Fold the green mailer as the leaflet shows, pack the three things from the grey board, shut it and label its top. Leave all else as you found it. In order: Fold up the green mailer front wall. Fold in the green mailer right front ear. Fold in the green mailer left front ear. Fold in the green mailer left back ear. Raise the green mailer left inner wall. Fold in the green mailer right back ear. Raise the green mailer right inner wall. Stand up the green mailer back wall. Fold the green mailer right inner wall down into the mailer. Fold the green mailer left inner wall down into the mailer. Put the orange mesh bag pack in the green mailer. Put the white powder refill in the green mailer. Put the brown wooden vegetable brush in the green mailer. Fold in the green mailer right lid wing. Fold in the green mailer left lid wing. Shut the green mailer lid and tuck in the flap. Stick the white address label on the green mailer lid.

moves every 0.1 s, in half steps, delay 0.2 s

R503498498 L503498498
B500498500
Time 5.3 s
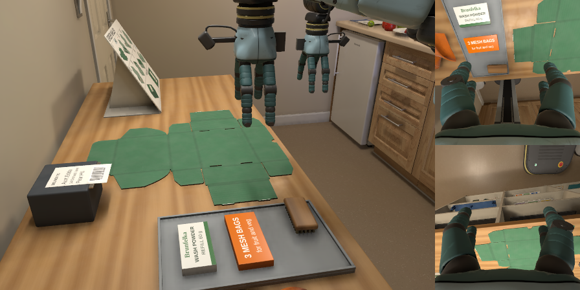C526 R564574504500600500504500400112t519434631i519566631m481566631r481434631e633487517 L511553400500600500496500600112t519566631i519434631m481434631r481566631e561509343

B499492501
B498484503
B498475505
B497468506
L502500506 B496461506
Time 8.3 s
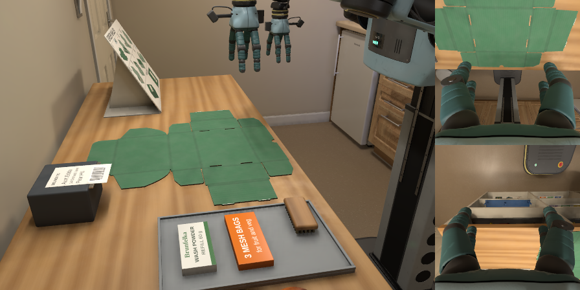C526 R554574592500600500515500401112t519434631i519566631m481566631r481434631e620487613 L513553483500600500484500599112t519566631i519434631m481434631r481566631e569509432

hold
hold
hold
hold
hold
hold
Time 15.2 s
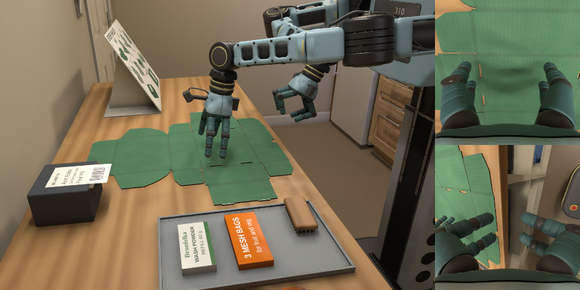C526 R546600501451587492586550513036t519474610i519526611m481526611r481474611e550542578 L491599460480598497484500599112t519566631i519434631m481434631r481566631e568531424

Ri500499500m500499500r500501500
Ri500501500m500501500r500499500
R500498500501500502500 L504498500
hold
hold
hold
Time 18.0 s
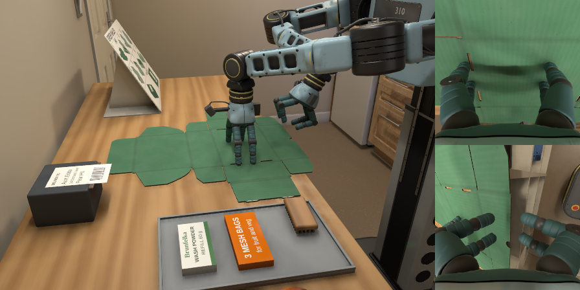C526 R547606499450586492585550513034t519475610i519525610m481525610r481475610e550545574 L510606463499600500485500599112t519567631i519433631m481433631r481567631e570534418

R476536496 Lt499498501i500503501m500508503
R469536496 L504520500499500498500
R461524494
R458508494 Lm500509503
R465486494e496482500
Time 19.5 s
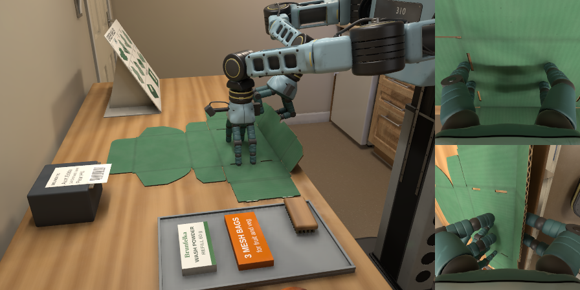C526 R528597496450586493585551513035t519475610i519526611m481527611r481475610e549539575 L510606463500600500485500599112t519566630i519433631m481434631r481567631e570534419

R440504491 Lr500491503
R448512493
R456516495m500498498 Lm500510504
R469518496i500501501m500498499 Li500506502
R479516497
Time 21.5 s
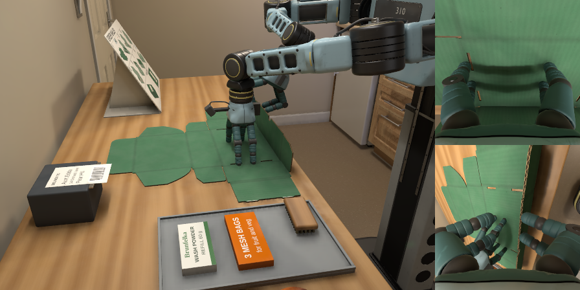C526 R525589496451587492586550513038t519473612i519527612m481528613r481473612e549535575 L510606463499600500485500599112t519566631i519434631m481434631r481566631e570534419

R556492559504500473500t500496503m500502502 L541478498t500500499i500501500m500502501r500498501
R559492560505500471500m500498499r500499501 L565488501t500503499i500496498m500493498r500505498e516482459
R558494558505500471500t500499500 L577498506i500495498m500491498r500507498e517486460
R554498558505500471500 L564508507i500495498m500492497e513494473
R550506560505500471500 L537516505r500504498e506502487
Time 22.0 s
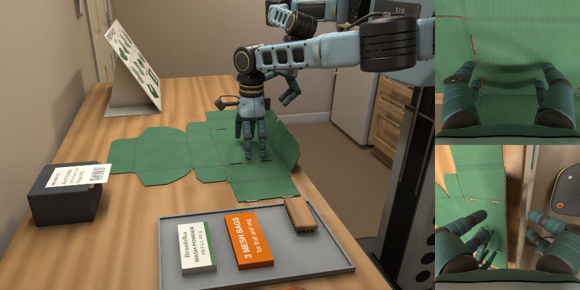C526 R537588508468595495594532514060t519462620i519538620m481539621r481462620e552534586 L518603463499600500485500599111t518565631i519438632m481440633r481561633e572531413

R540524560505500471500 L515524502m500498499r500502499
R530542554505500471500 L506524501
R522556550506500472500 L503520501
R510558541504500473500 L502516499
R476540525504500481500 L502516499r500501500
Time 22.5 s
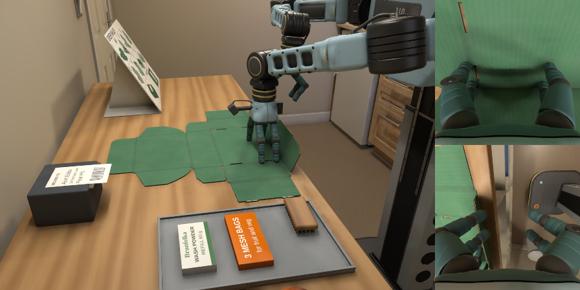C526 R546592521489599498598511515060t519462620i519538620m481538620r481462620e558535597 L525606464500600500485500599112t518566631i519434631m481434631r481565631e574531409

R439520505
R418506490e480492472 Li500501501
R413500482e477492467
R422500474 L502516499i500502501m500502501
R434500464
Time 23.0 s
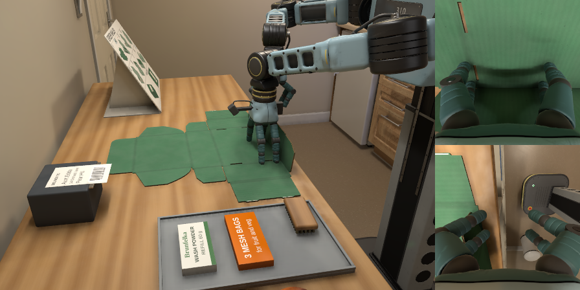C526 R537599524500600500599500515060t519462620i519538620m481538620r481462620e559538598 L525606464499600500485500599112t518566631i519433631m481433631r481566631e574531410

R454500451
R474500441
R492500439
R504500438t500506496i500494496m500494496r500505496 Lm500503501
R510504444t500505499i500492499m500492499r500507499 Lt500500499i500503501
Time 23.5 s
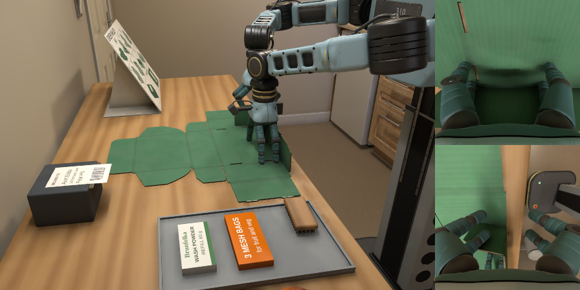C526 R525599514500600500599499515060t519462620i519538620m481538620r481463620e553538587 L525606464500600500485500599112t518566631i519433631m481433631r481566631e574531410

R512508452t500510497i500484496m500485496r500515496
R513512461t500514494i500478491m500478491r500522491
R510514467t500514494i500479490m500479490r500521490
R508510471t500510495i500485492m500485492r500515492
R504504476t500503499i500495498m500493497r500506497 Lt501499501r500501500
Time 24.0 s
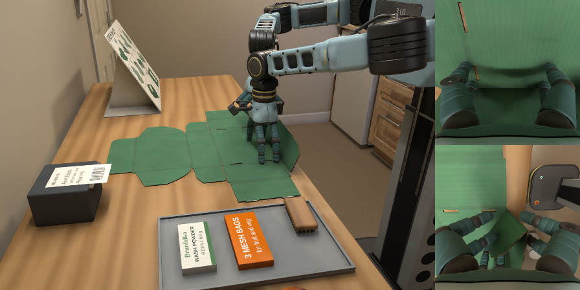C526 R527601503500600500599500515029t519475615i519520614m481522615r481479614e550539577 L525606464500600500485500599112t518567630i519433631m481434631r481566631e574531410

R500502481t500504497i500502499m500501498r500498498
R496502486t500505497i500502499m500502499r500498499
R495502489m500502498r500498499
Rr500499499
Lt500498501m500503501
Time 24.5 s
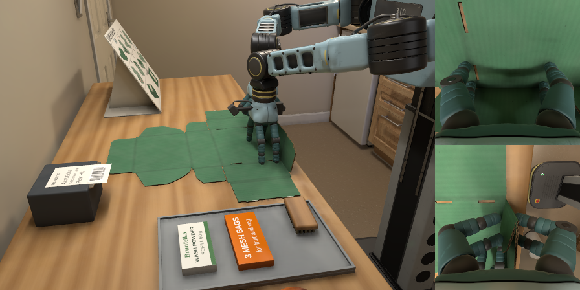C526 R528602499500600500599500515014t519485610i519515609m481515609r481486609e549540572 L525606464500600500485500599112t519567631i519434631m481434631r481566631e574531410

Rm500499499 Li500503502m500503502
Rt500501499i500498499m500498499r500502499
Rt500503498i500495497m500495498r500505498 Lr500500499
Rt500503498i500494497m500495497r500506497
Rm500495497 Li500504501m500504501
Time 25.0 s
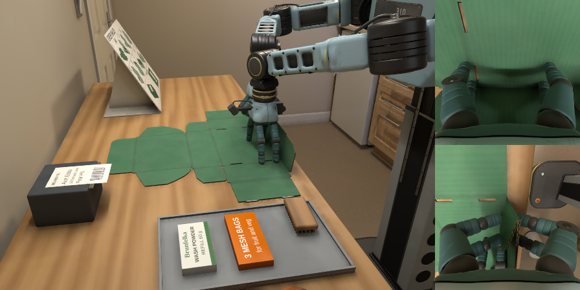C526 R528602498500600500599500515012t519486609i519515609m481515609r481485608e549540571 L525606464500600500485500599112t519566631i519433631m481433631r481566631e574531410

Rt500498502i500501501m500500501r500499502
Rm500501502 Lt500498501
Ri500502502r500497503
Rt500499500m500501501
Rm500501501 Lr500500501
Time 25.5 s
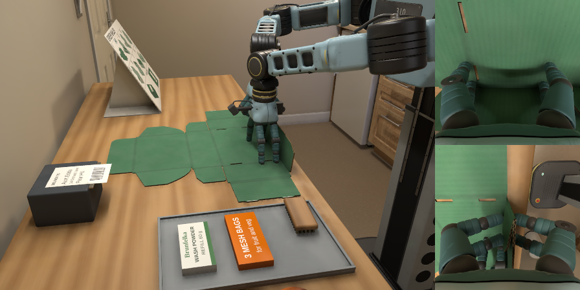C526 R528602498500600500599500515010t519487609i519513609m481513609r481487609e549540571 L525606464500600500485500599112t519566631i519434631m481434631r481566630e574531410

hold
R497502499i500500499
R496502500i500499499
Lt499498502m500504502
Rm500499499r500501499
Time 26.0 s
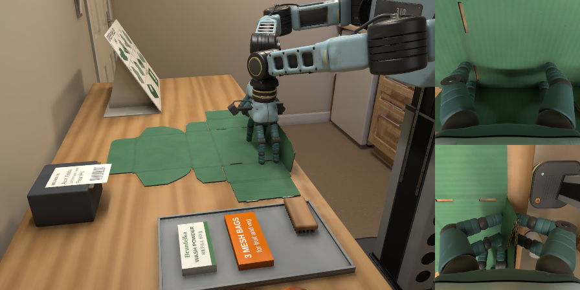C526 R527602498500600500599500515012t519486609i519515610m481515610r481485610e549540571 L525606464500600500485500599112t519566631i519434631m481434631r481566631e574531410

Lt499497501
Rm500498499
R500500500t500495500i500504499m500504499r500495499 Lt500497500
R502490503i500505499m500505499
R503474505t500495500i500506499m500506499r500493499 Li500504502
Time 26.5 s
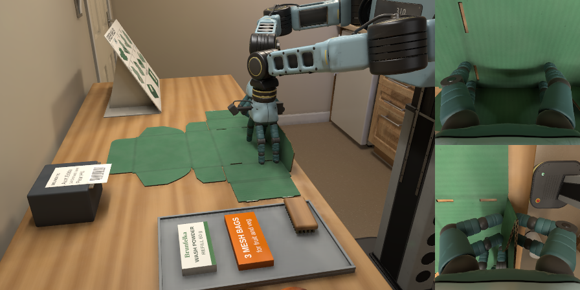C526 R527602498500600500599500515012t519486609i519514609m481515610r481486610e549540571 L525606464500600500485500599112t518566631i519434631m481434631r481566631e574531410

R504448510t500494500i500508499m500509499r500492499 Lr500499501
R500430512t500494500i500508499m500509499r500492499 L502514499
R493440504t500485508i500520507m500520507r500481507 L499504498
R483460496t500479519i500529522m500526522r500472522 L496488498m500505501r500499500
R477478491t500466521i500536521m500535521r500465521 L492452498i500504501
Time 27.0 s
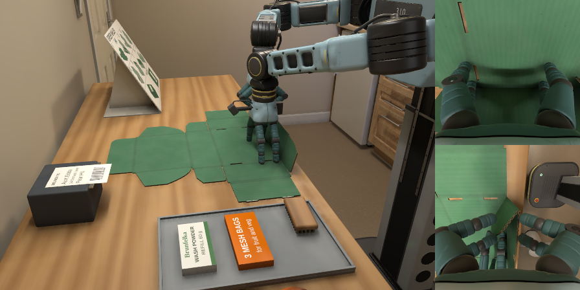C526 R527592500499600500599501515031t519477609i519524608m481525609r481475609e549537573 L525606464500600500485500599112t518566631i519434631m481434631r481566631e574531410

R478482488t500474514i500525514m500524514r500476514 L489416498500498500500t500493500i500507500m500507500r500493500
R481482488m500513505r500487505 L493406493500484500500t500489500i500510499m500510499r500488500
R482482490t500493500i500505501m500506501r500494501 L496420483500470500500m500509499
R479484490t500497500i500503501 L501434476500458500500t500490499i500508499m500509499r500490499
R476486489 L506442472500456500500t500490499i500509499m500510499r500490499
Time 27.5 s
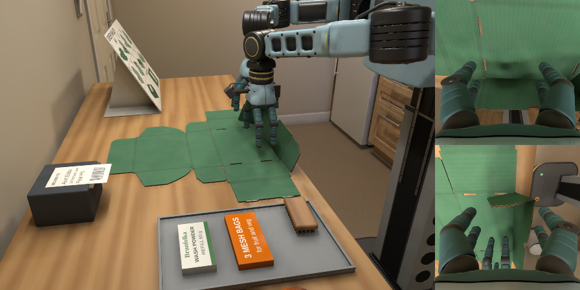C526 R522587498500600500599500515101t519442631i519558630m481558631r481442631e548534570 L522593463500600500479500598097t518556632i519443632m481444632r481558632e575526409

R475488487m500501500 L520452468500454500500t500490496i500510498m500511495r500490499
R477490486 L536464467500456500500t500489489i500511493m500511490r500489492
R477492486 L550478466500456500500t500494492i500510489m500506493r500490489
R479494485 L558488468499456498500t500496492i500506491m500505492r500494491e537488458
R479500485 L561498469499454498500t500496500i500507500m500507499r500493500e538490459
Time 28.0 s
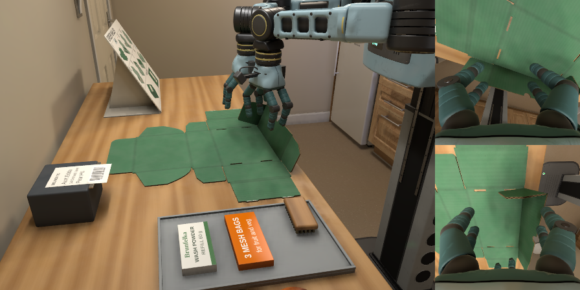C526 R516584495500600500599500515106t519439631i519561631m481561631r481439631e547532566 L526582456499600500447499585067t518540625i519457628m481459626r481543628e580521403

R479508485 L560502471499454498500t500488497i500517498m500518495r500483498
R481514486 L560502471499456498500t500500499i500500498m500500498r500500498
R483518485 L560502471499456498500
R487522487 L562502470499456498500
R491524489 L563502472501456497500
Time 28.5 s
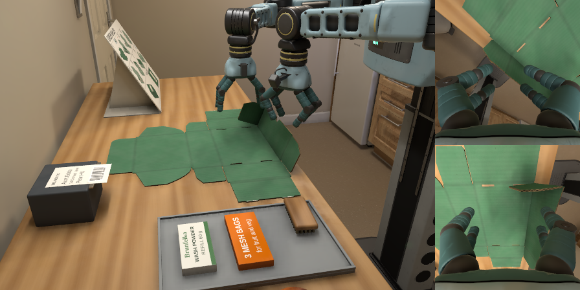C526 R511585491501600500599499515106t519439631i519561631m481561631r481439631e547532559 L539581449499600500421499561049t518533620i519469622m481469620r481531622e589519393

R496528493 L561508473502456499500i500498499
R497528495 L559514474500456500500
R501530497 L553526476499454498500
R503530501 L546538483499454498500
R506530501 L536550486499456498500
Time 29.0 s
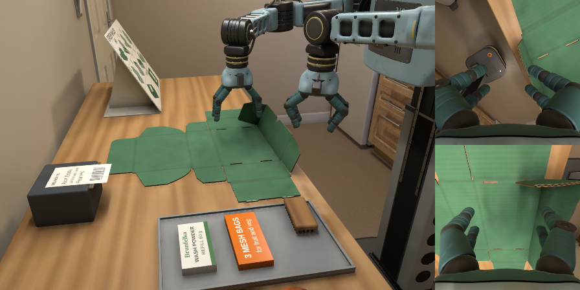C526 R509592489500600500599500515106t519439631i519561631m481561631r481439631e547535555 L553583442499600500405499530060t518538620i519462620m481463620r481538620e601520384

R507530503 L528558492499456498500
R507530503 L525562494499456498500e507518496
R505528504 L521558496500458500500e505516497
R504518502 L515538498500472500500e503510498
R504508502
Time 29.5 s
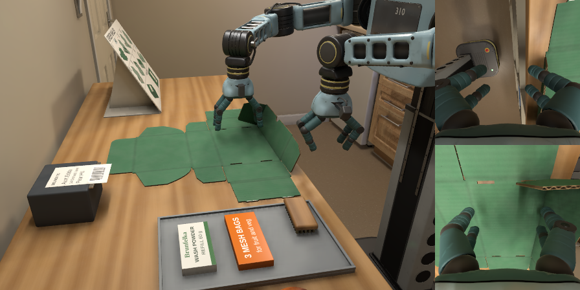C526 R510599489500600500599500515106t519439631i519561631m481561631r481439631e548538555 L560595439500600500400500494060t518538620i519462620m481462620r481538620e606525381

L504504502
hold
L502500503500500500500
hold
L501498502
R502496503
R503496505 L499498503
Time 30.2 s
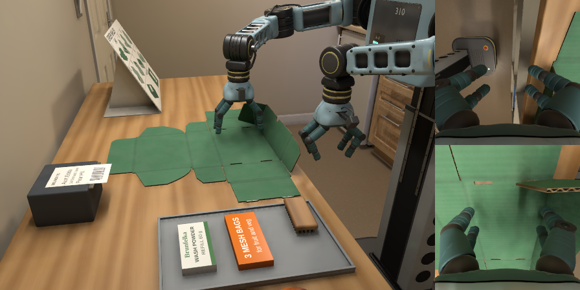C526 R510601489500600500599500515106t519439631i519561631m481561631r481439631e548539555 L561599439500600500401500485060t518538620i519462620m481462620r481538620e607526380

hold
hold
hold
R502516503 L499498503
R502530503 L497498502
R502536503 L494498502
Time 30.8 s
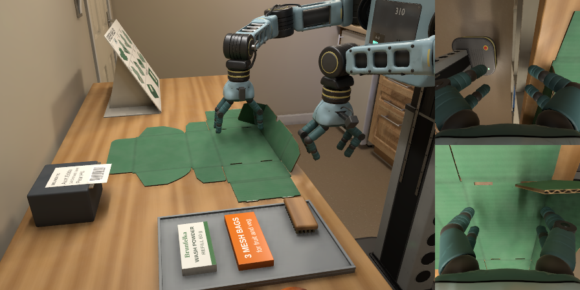C526 R510600489500600500599500515106t519439631i519561631m481561631r481439631e548539556 L561599439500600500401500485060t518538620i519462620m481462620r481538620e607526381

R501530502 L489498502
R503524501 L470498498
R503518501 L445500492
L427500490
R501518502 L416500492
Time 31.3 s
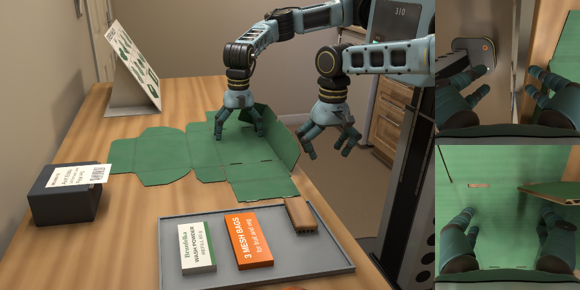C526 R510606489500600500599500515106t519439631i519561631m481561631r481439631e548542555 L558599439500600500401500485060t518538620i519462620m481462620r481538620e605526381

L418502502
Rr500501501 L427500516
L442500532e450496537
L457500548e453496537
L473500558e457496537
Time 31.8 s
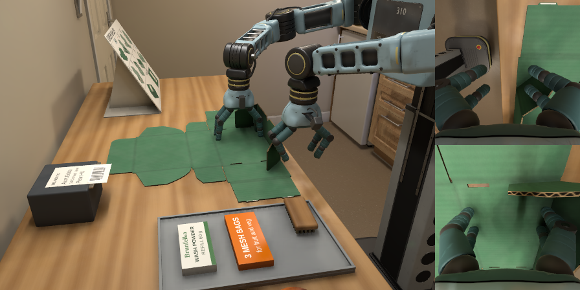C526 R510606489500600500599500515106t519439631i519561631m481561631r481439631e548542555 L541599438501600500401501485060t518538620i519462620m481462620r481537620e595526387

L485500562t500494495i500506495m500506495r500495495e462494536
Rm500500501 L493502556t500495499i500507499m500507499r500494499e468496532
L495508548t500490497i500516496m500515496r500485496e476504525
L497512540t500486495i500522491m500522491r500478491e477510524
L498514534t500485493i500522489m500521489r500478489e481506522
